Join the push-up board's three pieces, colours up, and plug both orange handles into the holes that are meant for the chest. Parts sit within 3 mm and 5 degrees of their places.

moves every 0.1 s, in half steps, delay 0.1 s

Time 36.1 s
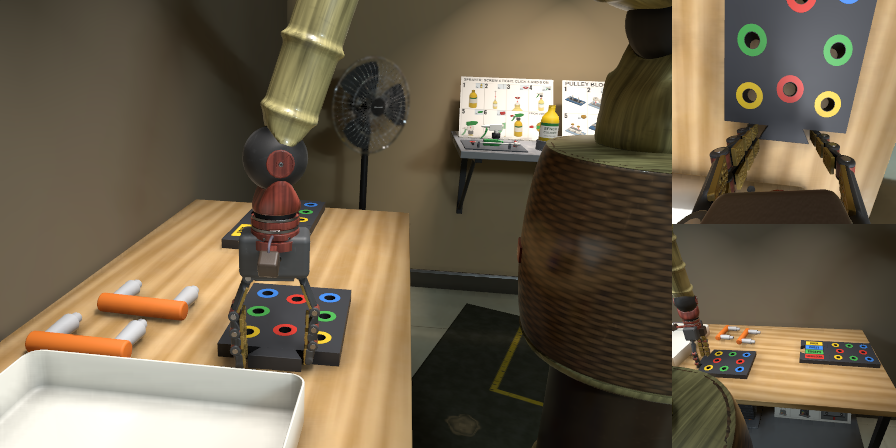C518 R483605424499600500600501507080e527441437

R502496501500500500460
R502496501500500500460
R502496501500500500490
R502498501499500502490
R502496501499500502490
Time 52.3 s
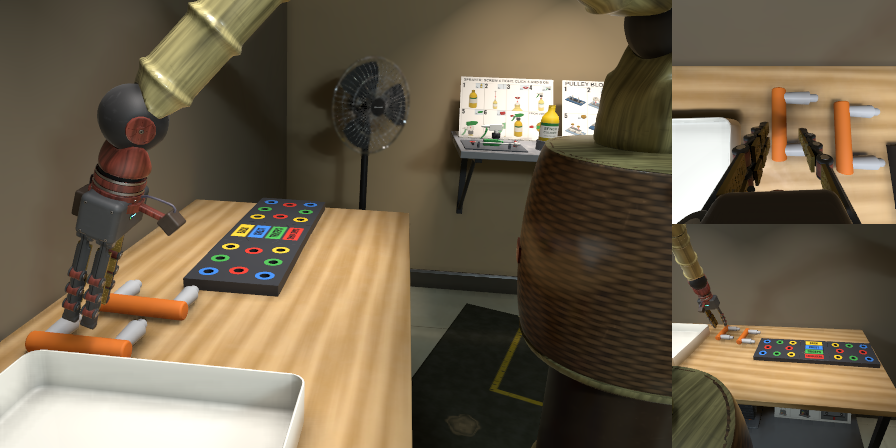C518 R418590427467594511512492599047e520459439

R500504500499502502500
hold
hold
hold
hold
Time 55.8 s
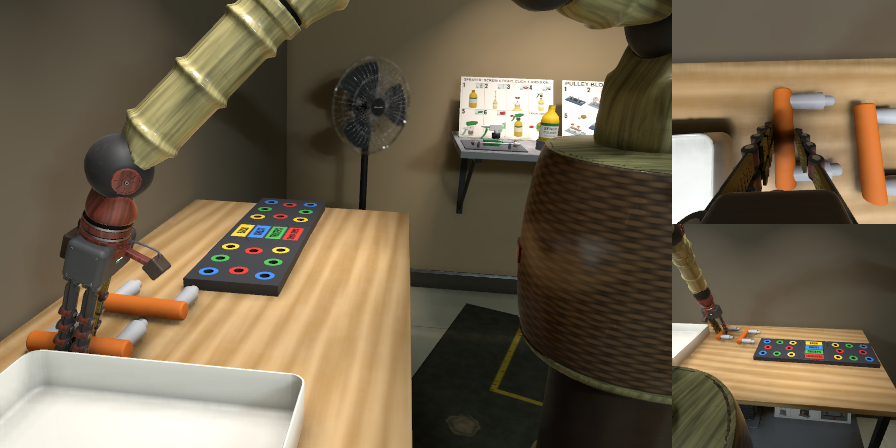C518 R413604428467594512513492599031e517473439

R503486502
R503474502
R502460501
R503454500
R504462501
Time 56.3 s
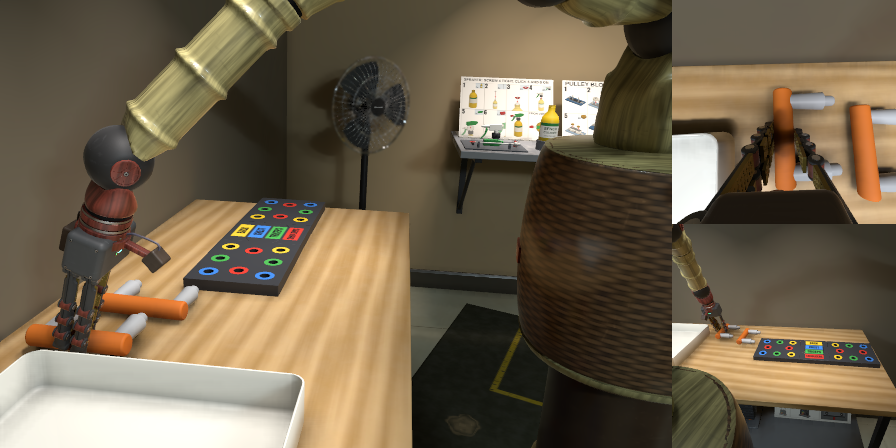C518 R413599428466593511513493599031e518468439

R503474502
R503486502
hold
hold
hold
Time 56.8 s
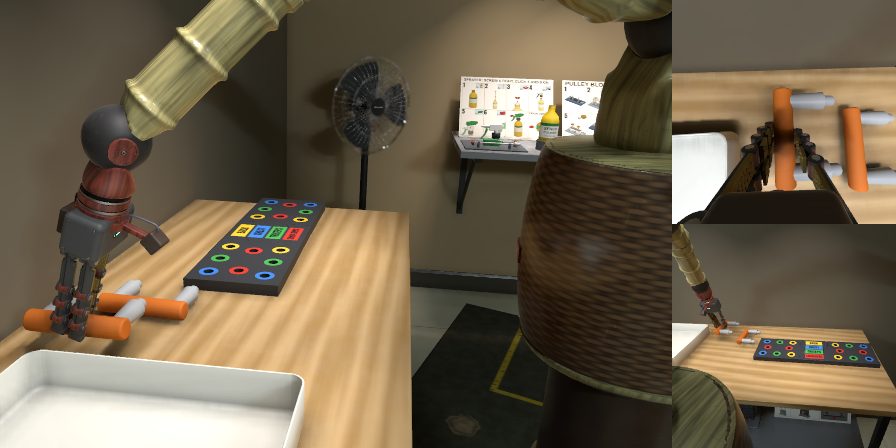C518 R413596428467594511513493599031e518466440

R503480502498500499500
R505462506497498498500
R514434518492498497500
R525420534488500493500
R537418558481502488500
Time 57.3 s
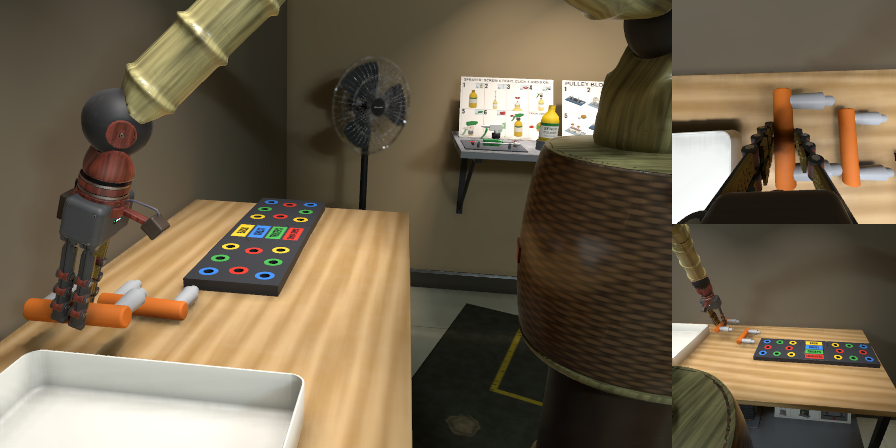C518 R415587430468594508512496599031e520455444

R550432577478504483500
R559452589473504482500
R561466593470504483500
R562478594464506481500
R560484590459506482500
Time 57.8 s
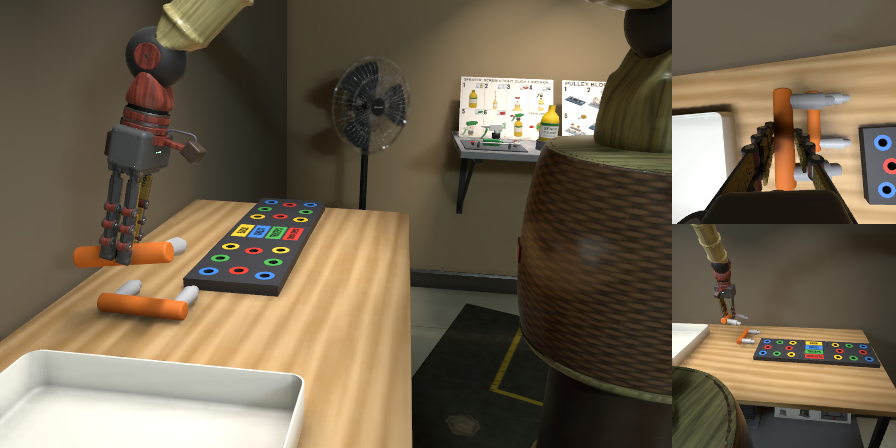C518 R428574451481597487516516597031e524440465

R558490586454504485500
R555494581453504490500
R551496573449504495500
R547496567448506499500
R544496565448506503500
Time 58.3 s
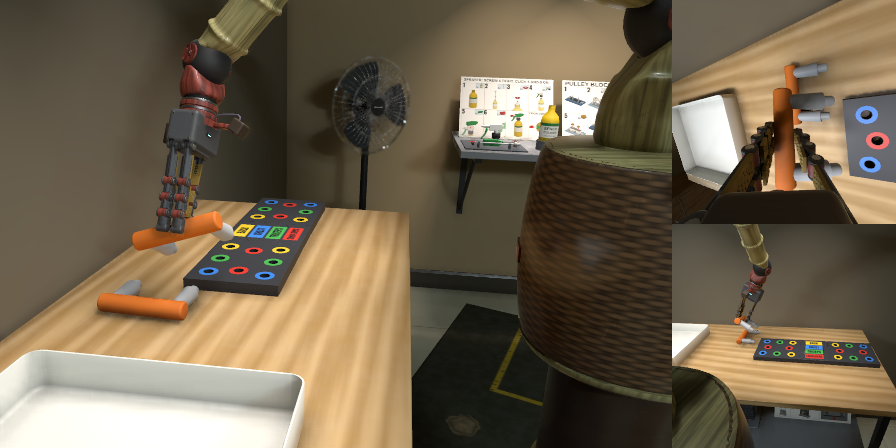C518 R440573470489588453522548585031e526442486

R542494564447508508500
R540496560446508512500
R540496560448510516500
R540498560450514520500
R539498562452516521500
